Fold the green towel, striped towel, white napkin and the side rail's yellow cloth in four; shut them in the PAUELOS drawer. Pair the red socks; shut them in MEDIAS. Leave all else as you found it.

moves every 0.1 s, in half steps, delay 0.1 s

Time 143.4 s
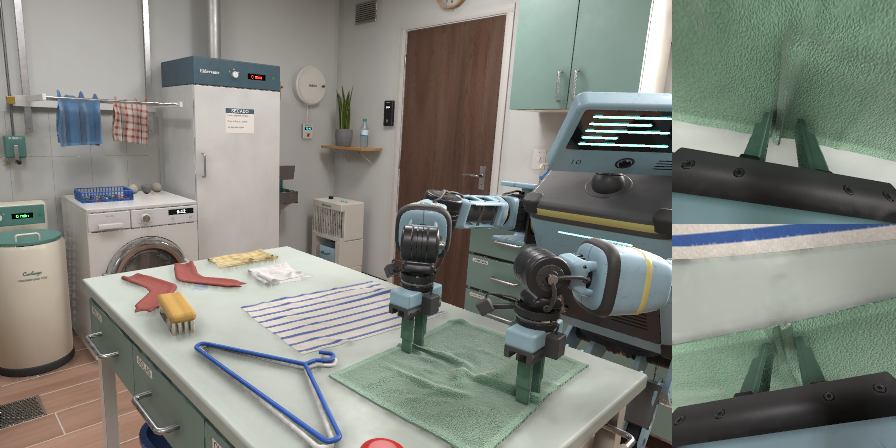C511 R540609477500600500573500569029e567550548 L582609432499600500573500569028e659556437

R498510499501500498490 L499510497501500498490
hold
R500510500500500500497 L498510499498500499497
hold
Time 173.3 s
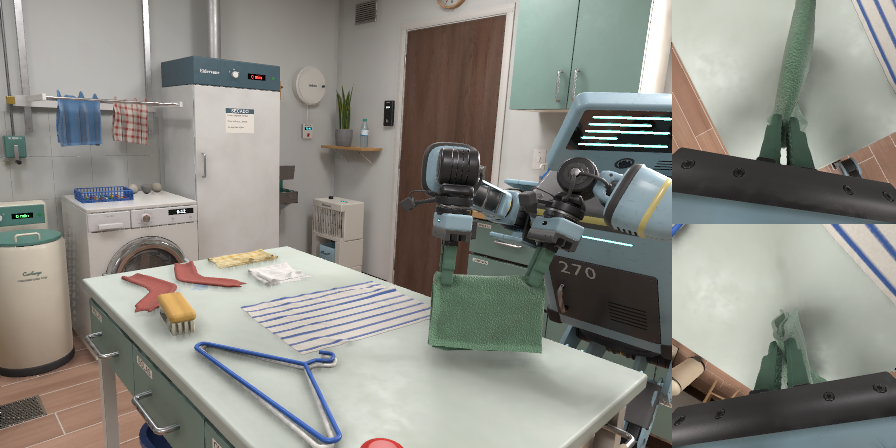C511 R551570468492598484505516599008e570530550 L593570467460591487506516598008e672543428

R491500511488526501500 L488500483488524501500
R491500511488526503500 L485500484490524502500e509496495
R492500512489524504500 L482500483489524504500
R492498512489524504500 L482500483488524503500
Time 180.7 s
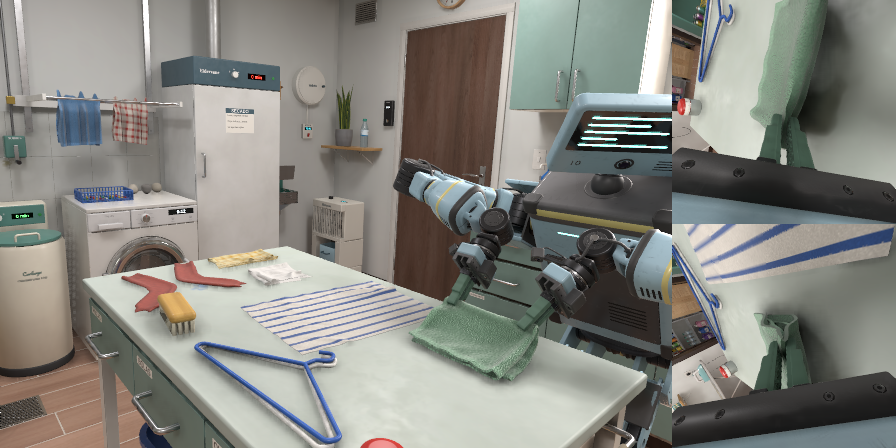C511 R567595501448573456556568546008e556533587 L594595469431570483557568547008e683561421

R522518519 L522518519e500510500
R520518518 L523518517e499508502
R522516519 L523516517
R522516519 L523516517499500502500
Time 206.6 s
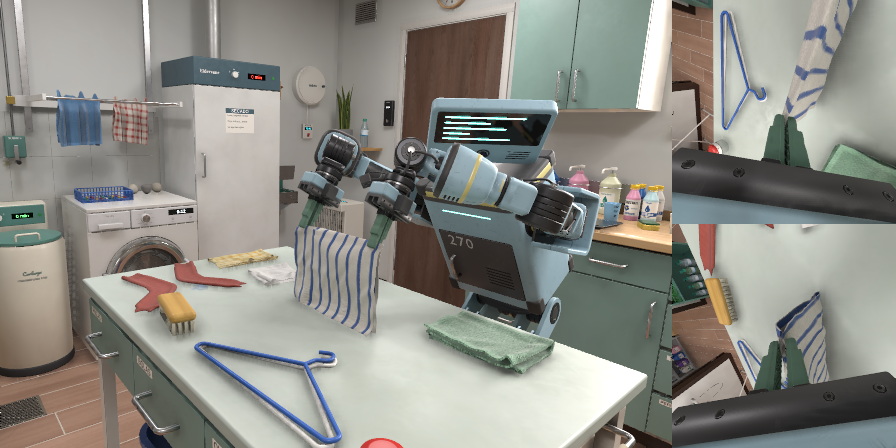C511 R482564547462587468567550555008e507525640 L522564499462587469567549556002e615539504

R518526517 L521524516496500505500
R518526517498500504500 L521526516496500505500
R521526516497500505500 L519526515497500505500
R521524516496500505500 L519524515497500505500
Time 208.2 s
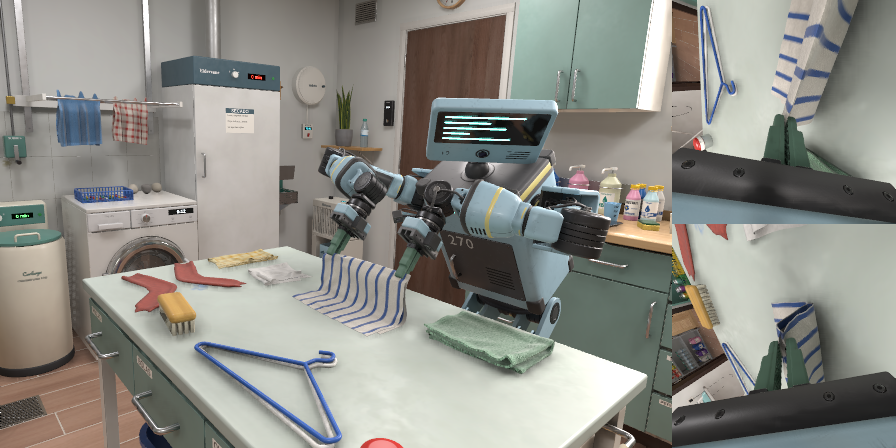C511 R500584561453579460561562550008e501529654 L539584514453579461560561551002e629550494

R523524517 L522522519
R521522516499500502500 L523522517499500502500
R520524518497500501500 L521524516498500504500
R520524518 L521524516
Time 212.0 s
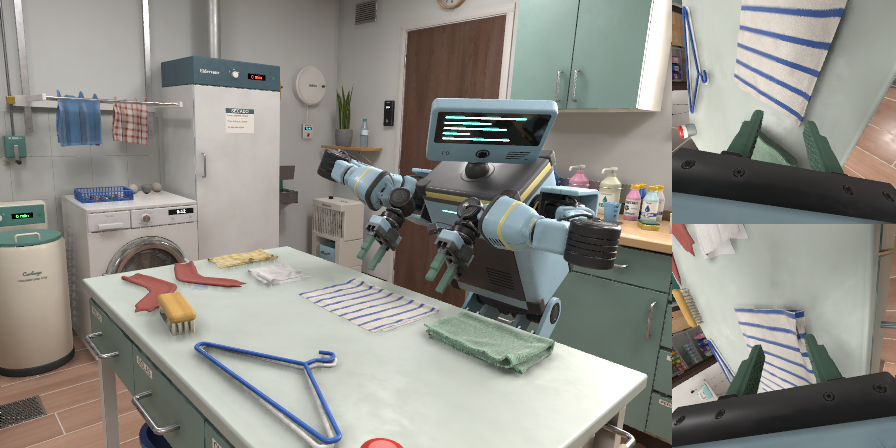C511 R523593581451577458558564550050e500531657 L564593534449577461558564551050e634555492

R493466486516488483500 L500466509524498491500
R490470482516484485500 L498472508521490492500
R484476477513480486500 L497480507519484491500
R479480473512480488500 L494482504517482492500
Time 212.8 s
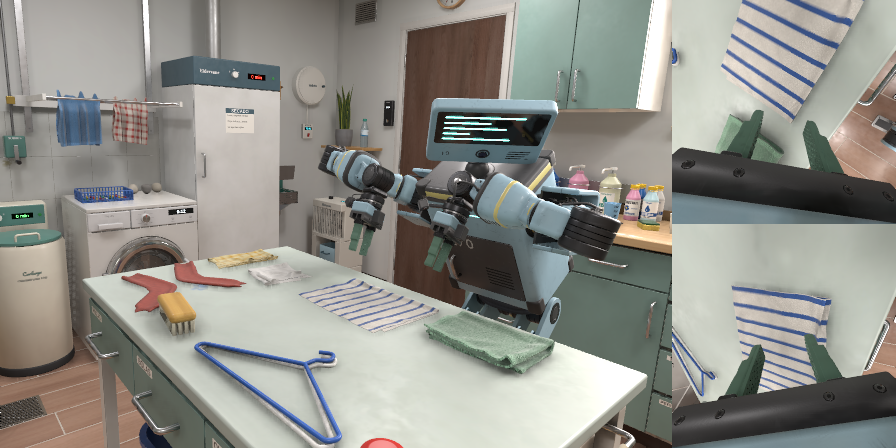C511 R516583571476591467553541575050e501528660 L562583536464590477552540575050e633549493

R478492472507488494500 L492492503508490497500
R485494480504490495500 L495494502505492498500
L497498501
R496498498
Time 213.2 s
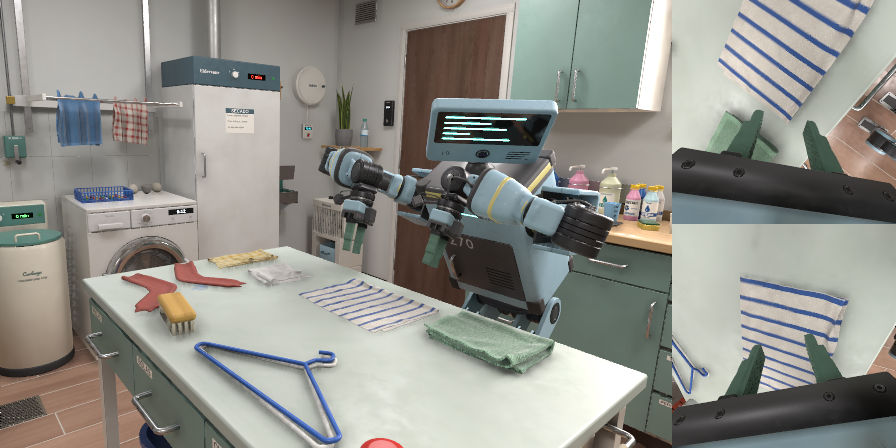C511 R512582565483594470548534581050e501529656 L560582537468593479548534581050e629548494

R500500500
R500500500
R501500498502500501503 L500500500500500500503
R495502491503494499500 L496502505504494502500
R492504479504488500500 L493504510505488503500
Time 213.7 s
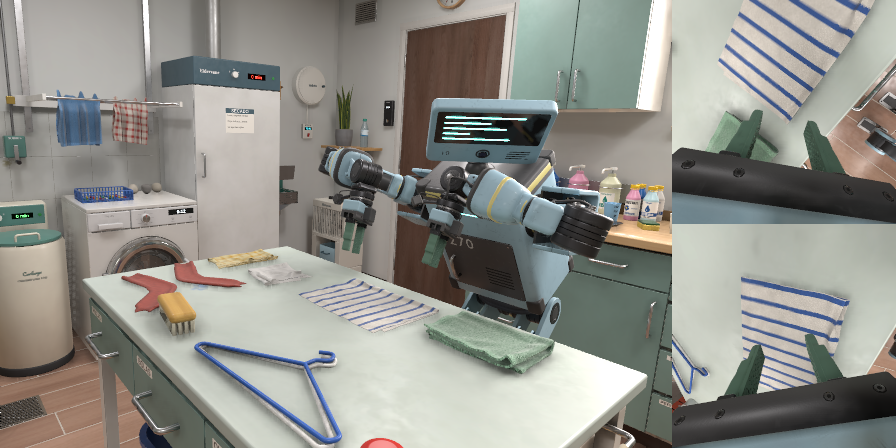C511 R512582565483594471547534581053e502529655 L560582537468593479547534581053e629549495

R488508468509480500500 L489506515509480504500
R488510459511472501500 L487510518510474507500
R487512457509470500500 L486510520512474508500e484504506
R486510458509470500500 L486510520512474508500e483502508
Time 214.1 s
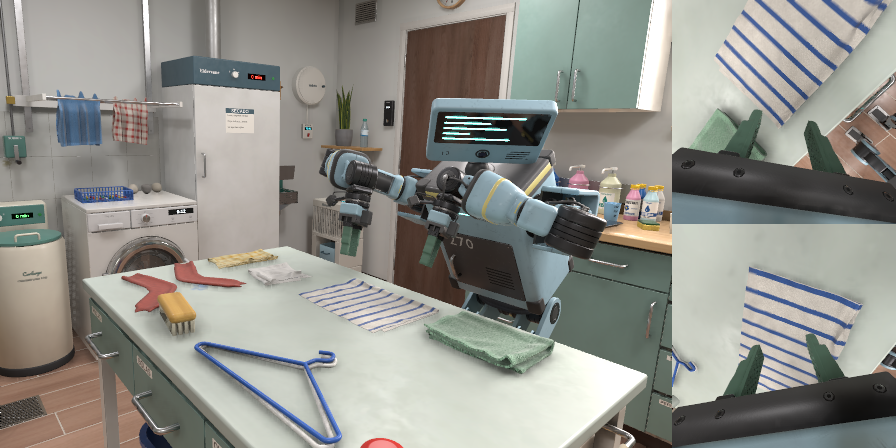C511 R510583559487596474535529589053e502531648 L558583540468593480535531589053e626550496

R487510461512470499500 L485510519512472508500
R487510461511470501500 L485512519514472509500
R491512463511472501500 L485512517514472509500
R494512466511472501500 L486512516512472508500
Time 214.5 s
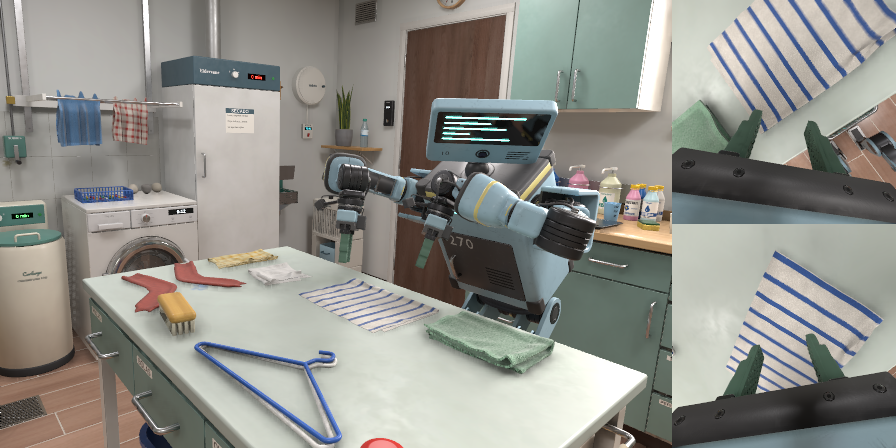C511 R507585550493598479514522597053e505534638 L555585544467593482514523596053e622551497

R496512470511470501500 L484512515512472508500
R497512472511470501500 L484512515512474508500
R501512474509470500500 L484512515510474507500
R505514474509470500500 L481514513510472507500
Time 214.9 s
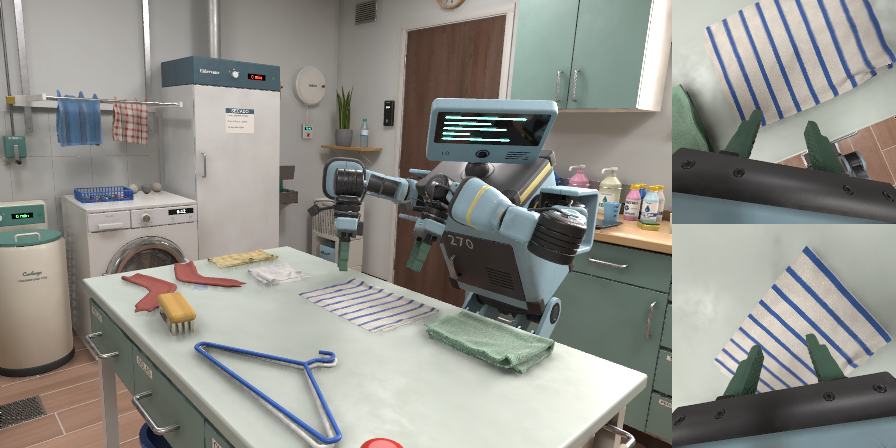C511 R506588544497599487493513599053e509537627 L552588548465592484492514599053e618554499

R507518470507470503500 L475518515507470510500
R508522468505470504500 L471520515504470511500
R508524468505470504500 L468522516502472510500e468504523
R507522470505470504500 L467524514503470508500
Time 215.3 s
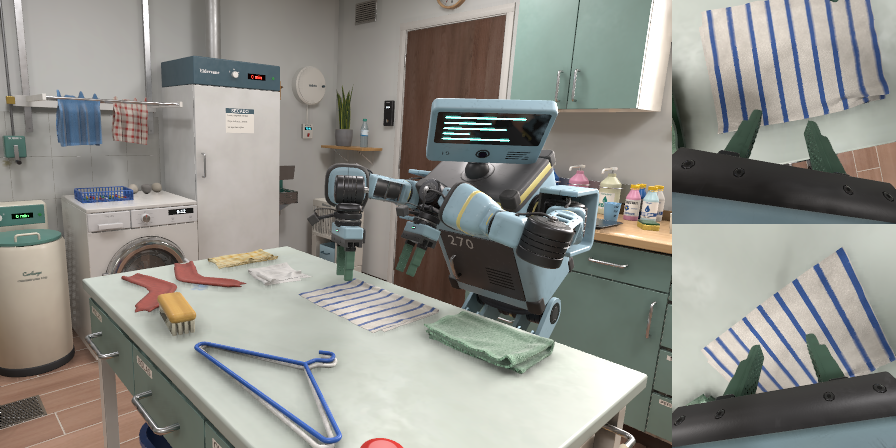C511 R507593537498600492467507594053e516541616 L546592551464591480467507594053e611557504

R508522473506470505500 L471522511505470509500
R506522478506470505500 L474522508504470511500
R506520483505470503500 L480520506502470510500
R502520490505472503500 L487520505503472508500
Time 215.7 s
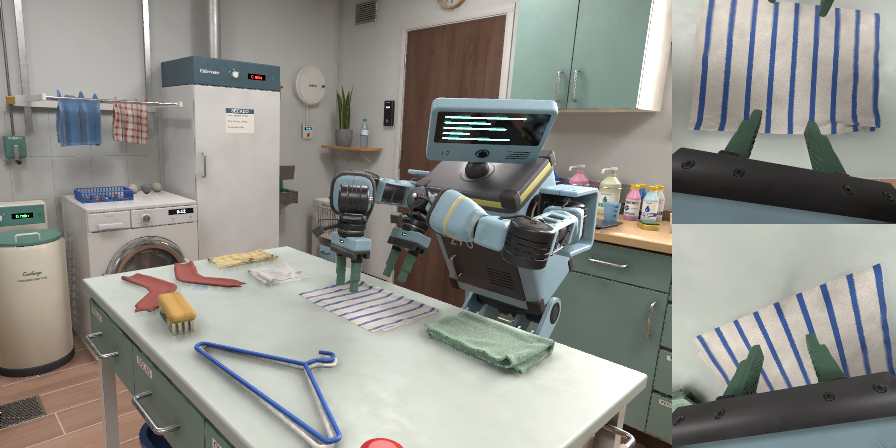C511 R509597531496600496447502585053e523545609 L539597553463589474446502584053e605560508

R500532496503482503500 L493532501502484505500
R501546498 L498544499
R500544500 L500540500
R500532500 L500526500500500500500
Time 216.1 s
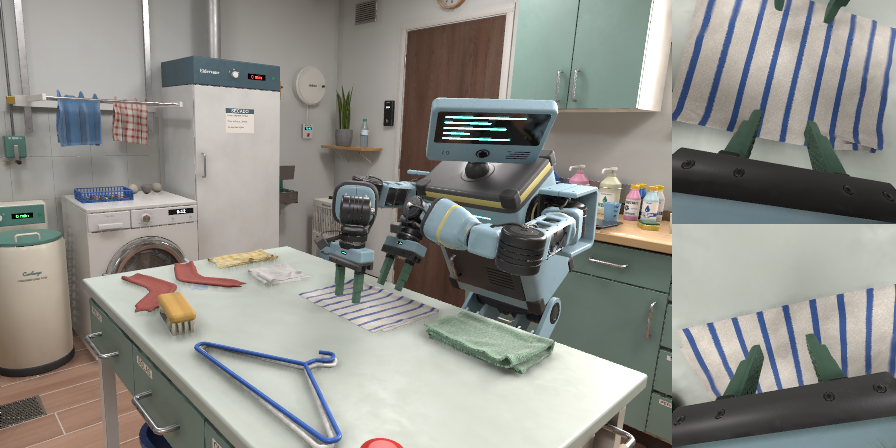C511 R509605530495600497438499578053e523549608 L538605554464589471438500578053e605565509

R499516502 L502512501
hold
hold
hold
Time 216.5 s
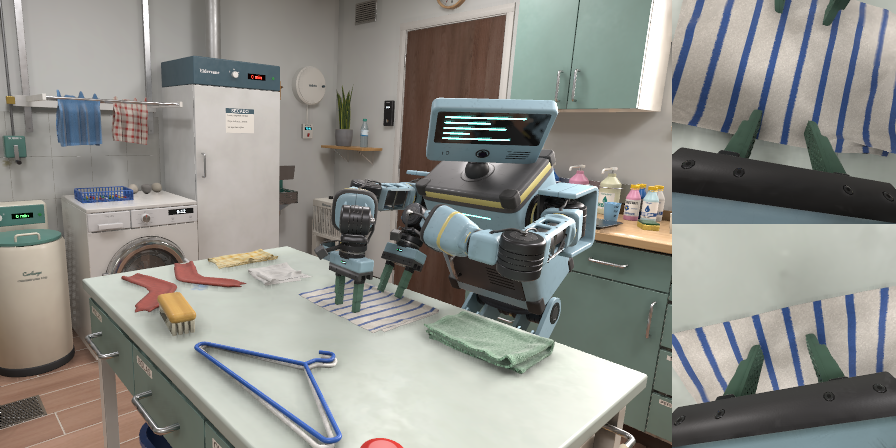C511 R509608530495600497438499578053e523550608 L538607554464589471438500578053e605566509

R500500500 L498500499
R500504500 L498504499
R500508500 L498506499
R502508501 L498508499
R502510501501500498497 L498508499500500500497
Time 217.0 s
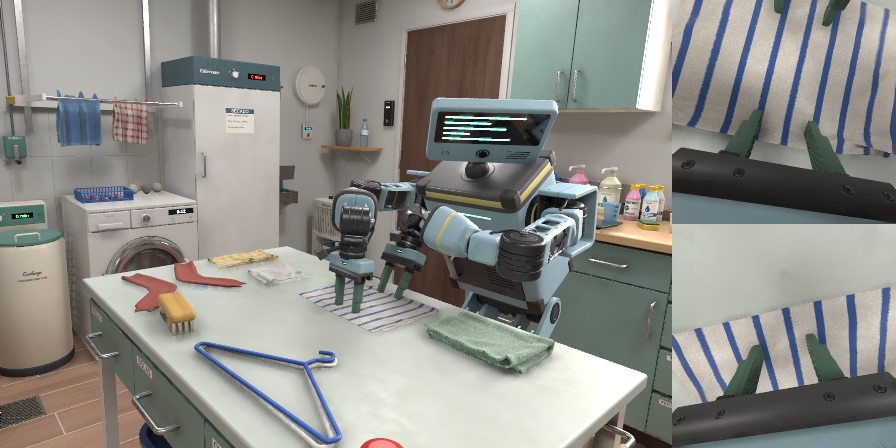C511 R509609530495600497438500579053e522550608 L538608553463588471438500578053e605567509

hold
R499510502502498501490 L501510498498500499490
hold
L501508498
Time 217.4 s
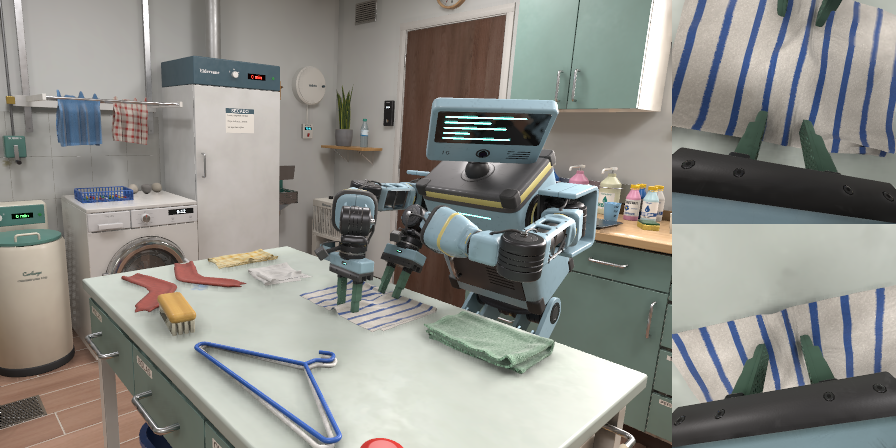C511 R509609530496600497438500578041e522550608 L538608554462588471438499578041e605567509

hold
R499508502500500500490 L501510498501500498490
hold
R498508499502500501497 L501508498500500496497
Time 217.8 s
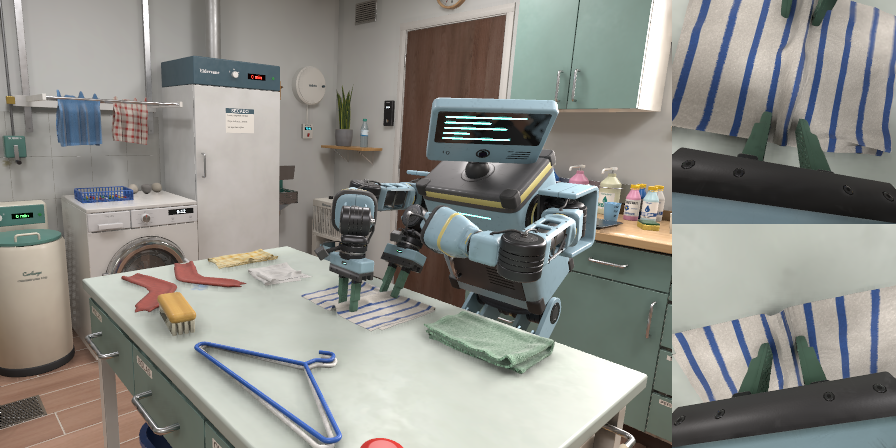C511 R509609531496600496438501578031e522550608 L538608554462588471438499578031e605567509

R500510500
hold
hold
R500508500503500499490 L501510498500500500490
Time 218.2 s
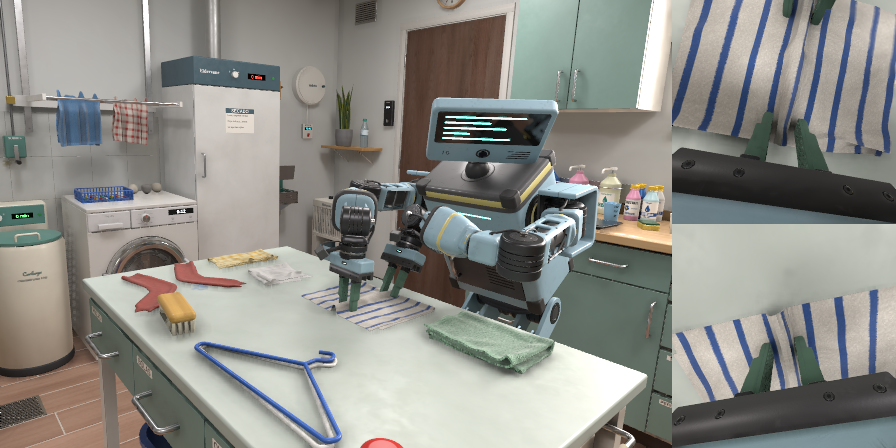C511 R509609531495600496438500578028e522550608 L538608554463588471438500578028e605567509

hold
R500510500500500500500 L502508496
hold
R498510499500500500491 L501510498499500497491
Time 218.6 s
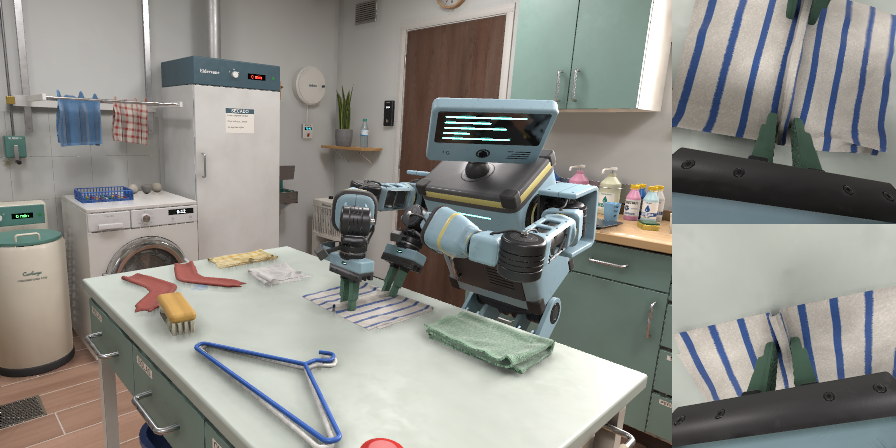C511 R509609531496600496438500578018e522550608 L538608554462588471438499578018e605567509

R498510499502500501491 L501508498499500497491
L501510498501500498495
L499510497501500498495
hold
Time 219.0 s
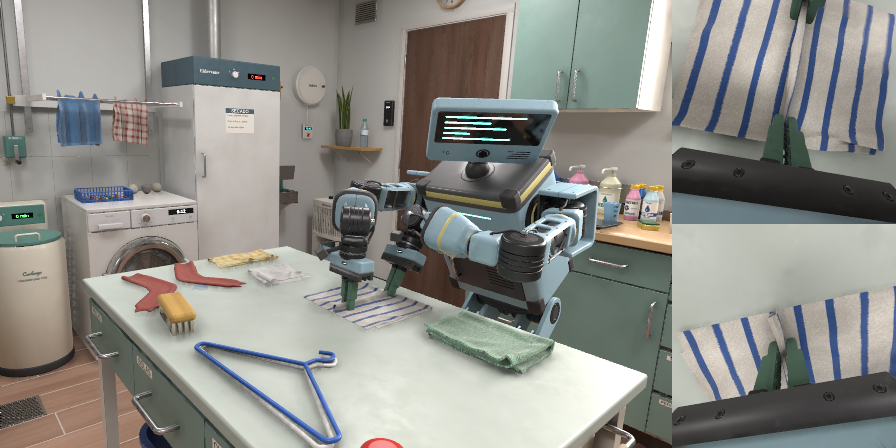C511 R509609530496600497438500578009e523551608 L538608554463588471438499578004e605567509

L501508498
hold
L499510497501500498490
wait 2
L501508498
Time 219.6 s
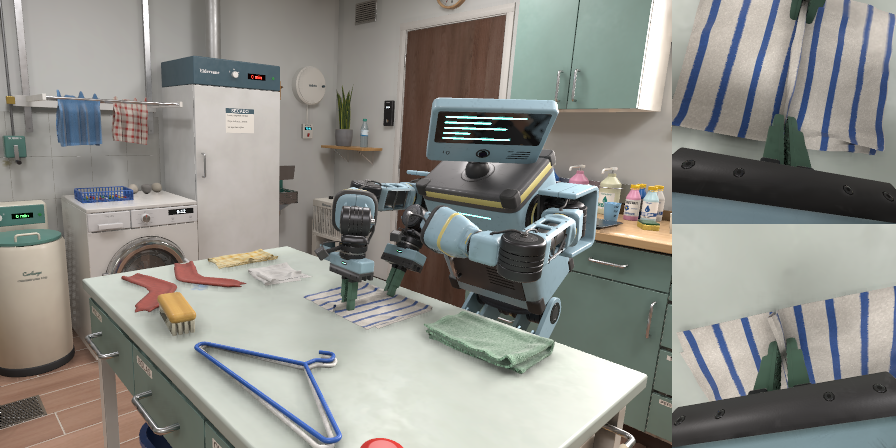C511 R509609530496600497438500578009e523551608 L538608554463588471438499578003e605567509

hold
L499510497
hold
hold
hold
L501508498
hold
hold
L499510497
hold
hold
L501508498
hold
L499510497
hold
hold
hold
L501508498
hold
L499510497
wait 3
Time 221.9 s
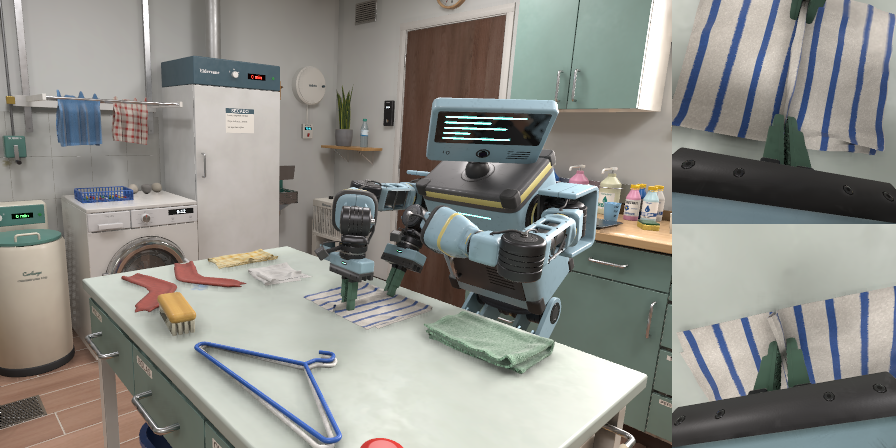C511 R509609530496600497438500578009e523551608 L538608554463588471438499578003e605567509

L501508498
hold
hold
L499510497
hold
hold
L501508498
hold
L499510497
hold
hold
hold
L501508498
hold
L499510497
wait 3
L501508498
hold
hold
R500500500 L499502497
R500488500 L499492497
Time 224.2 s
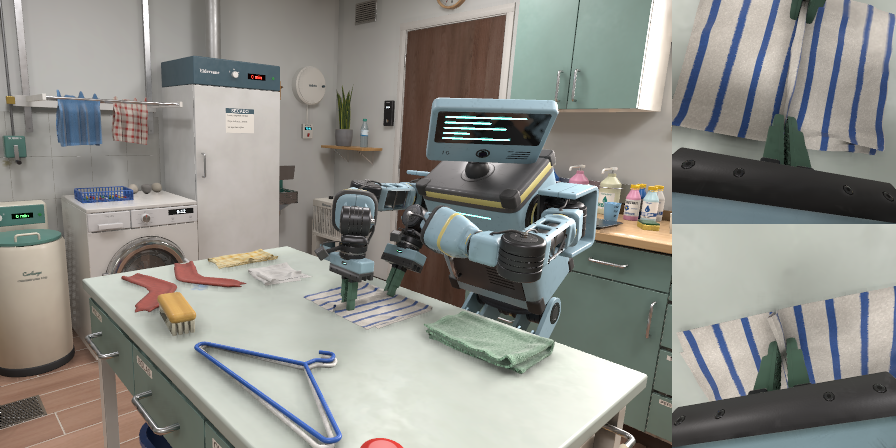C511 R509609530496600497438500578009e523550608 L538608554463588471438499578003e605567509

R498472499 L498476499499498497500
R498458499 L500464500
R500454500 L500458500500500500500
R500454500500502500500 L501456498500502500500e499458497
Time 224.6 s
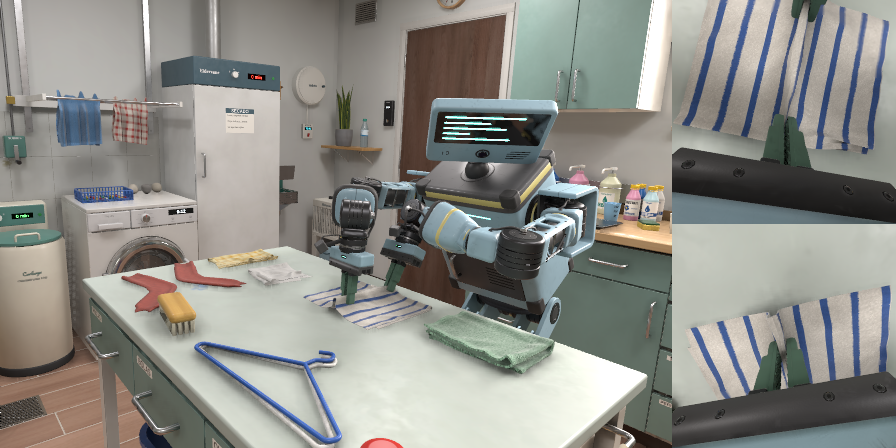C511 R509602530495600497438499578009e523546608 L538602553464589470437501578003e604564510

R500456500 L499454497500502500500e503444495
R498454499500502500500 L499456497500502500500e504450495
R498454499500502500500 L499454497e503466497
R498458499500504500500 L500456496501504498500
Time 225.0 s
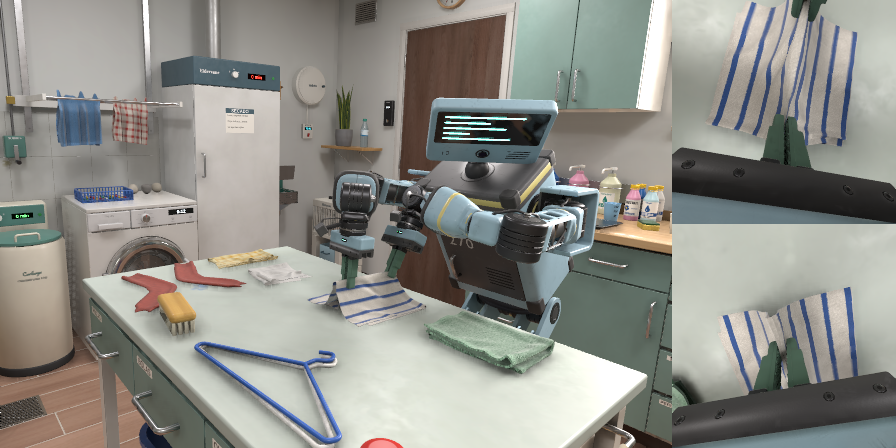C511 R509592530495600497439500579009e525542607 L538593553463588471439501579003e604554509

R497460501498508499500 L500458496501508498500
R497462501498512499500 L500462496498512499500
R492466503498518499500 L499468493497518497500
R491468505496522498500 L498468490497522497500
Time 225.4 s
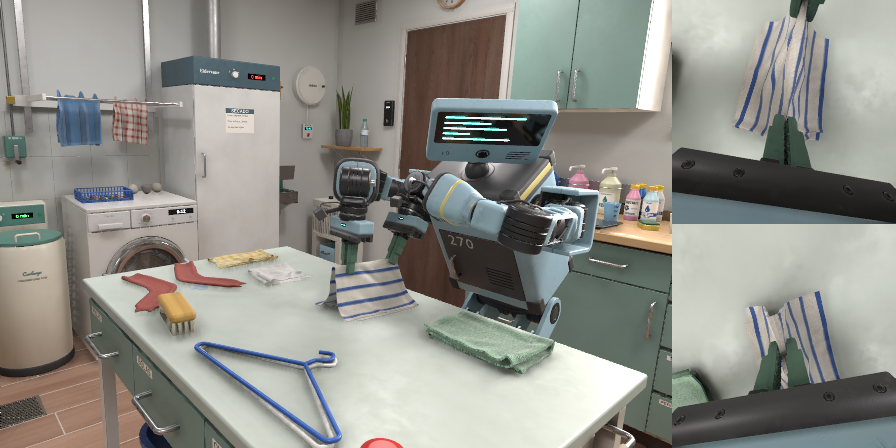C511 R508584530496600496445501583009e527538607 L538584552462589473445502583003e606550508

R489470506495524497500 L500468487497524497500
R487468509495526497500 L501470483495526496500
R486470511496526498500 L500470480495526496500
R485472513496526498500 L499472478498526495500
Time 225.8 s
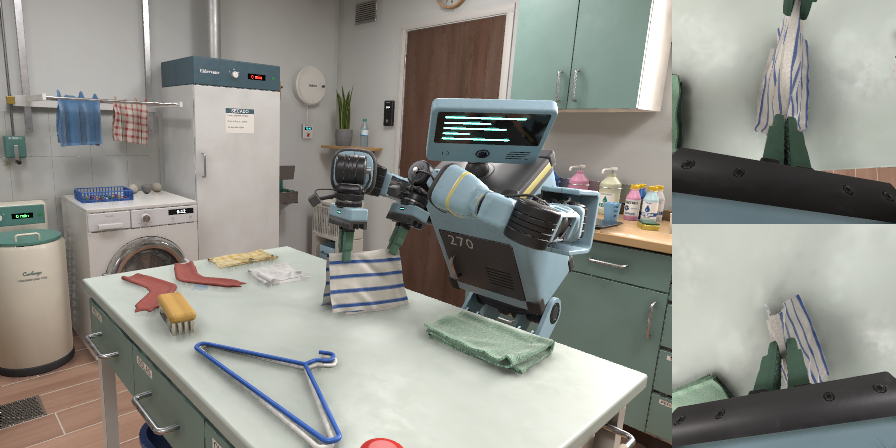C511 R505577532496600494461504592009e525535609 L538577548460589478461505592003e610547506

R485474513495526497500 L498474475498526495500
R484478515495526497500 L499478473497526497500
R487484514496526498500 L499484473495526496500
R488488512496526500500 L499488473495526496500
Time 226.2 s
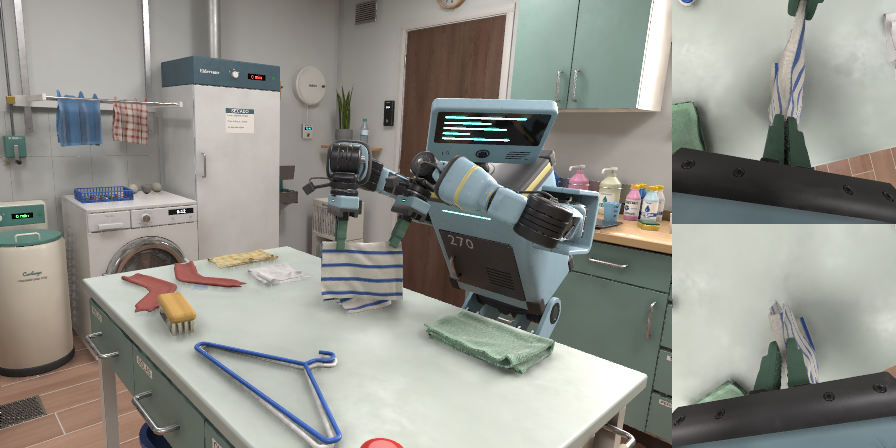C511 R502572535496600491480508598009e522532613 L537571543459590484480508598003e614546503

R491492509494524499500 L497494477495526497500
R492498507491524500500 L497498479492524498500
R494500504490524502500 L494500480491524500500
R496500505490524502500 L493500481491524500500e515498491
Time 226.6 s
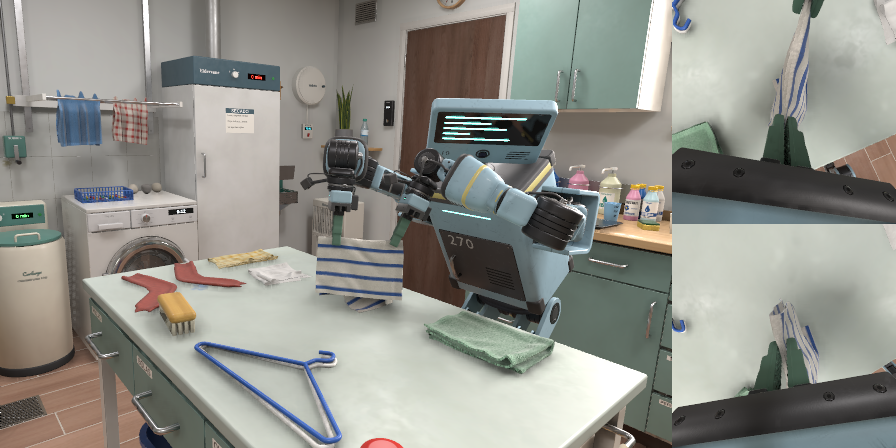C511 R500570537494599486499514599009e518531619 L537570538458590487499514599003e617546501

R497500503490524502500 L491500481490524502500
R497500503490524502500 L489500482490524502500
R496500505490524502500 L488500479490524502500
R494500504490524502495 L488500479490524502500
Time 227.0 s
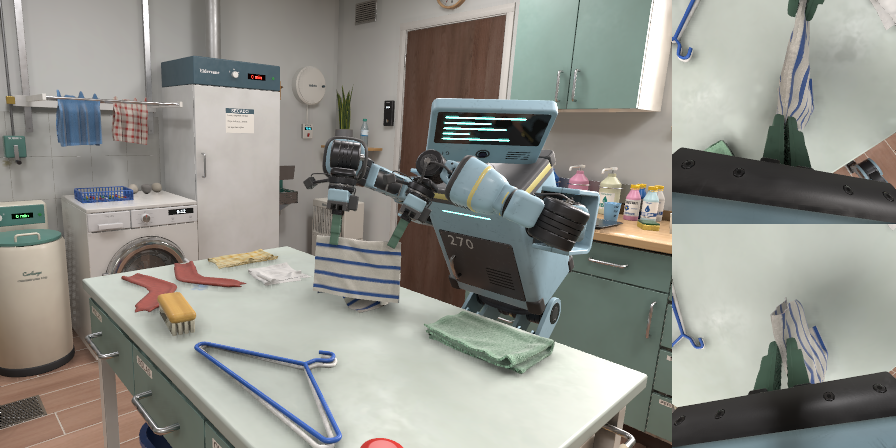C511 R500570538489598481517521596009e514530624 L535570534454588489516521596003e620546499

R495500502490524502500 L486500478488524501500
R494500504489524504500 L484500477488524501500e501512498
R496500505489524504500 L482500476491524500500
R496500505490524502500 L483500475490524502500
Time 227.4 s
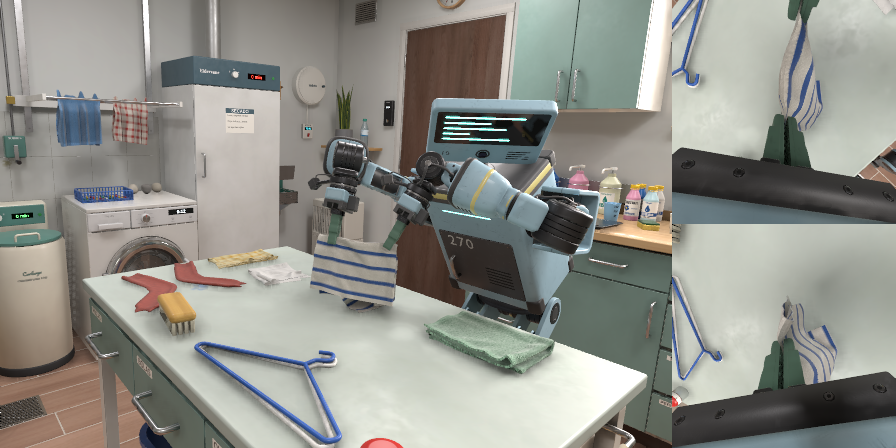C511 R498570538483595476533529590002e512529628 L531570529451587490533529590003e621549498

R496500505490522502500 L483500475490524502500
R496498505492524503500e499486517 L481500474490524502500
R494498504490524502500 L479498475490524502500
R497500503490524502500 L479498473488524501500
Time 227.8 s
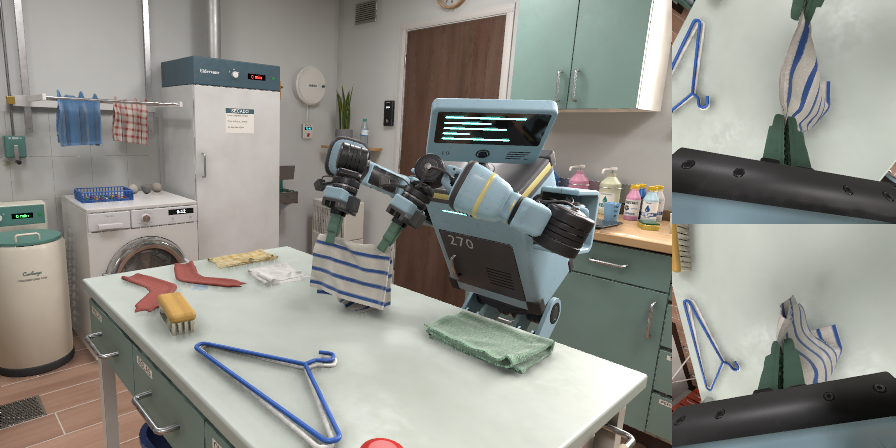C511 R497570539476593473548536580002e511527631 L527570523448585493548536580003e621550498

R496502505489524504500 L478500472488524501500
R494500504489524504500 L478500472490524502500
R494498504490524502500 L478500472490524502500
R496498505490524502500 L478500472490524502500
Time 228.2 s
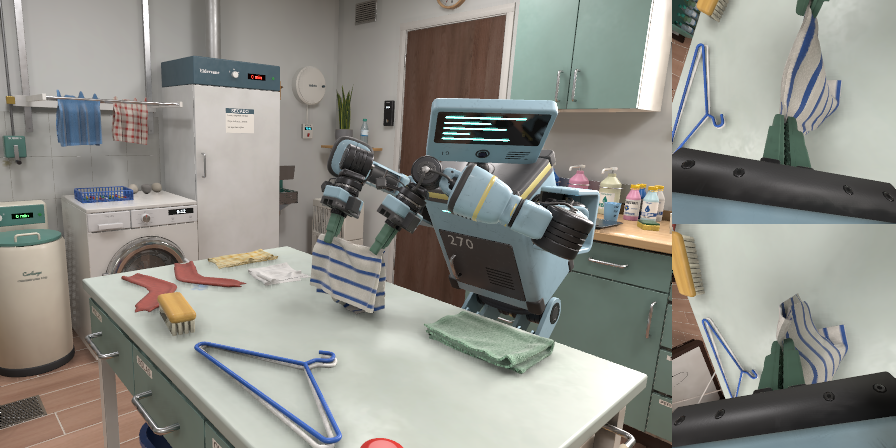C511 R496570540469590470561543567002e511526633 L523570517446584496561542567003e621550498

R498500504492518503500 L481500478493518501500
R497500503495514502500 L487500485495514502500
R499500502 L493500490496508500500
hold
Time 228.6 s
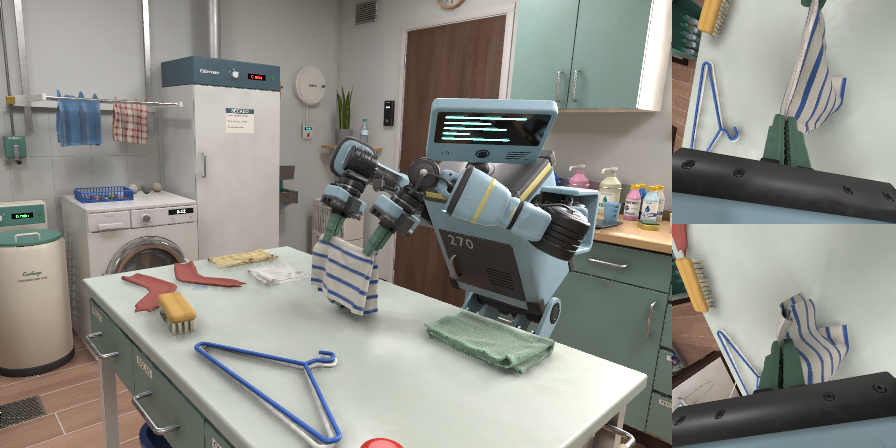C511 R496570541464588470568547557002e511525633 L519570513445583499568546557003e619551499

hold
hold
hold
hold
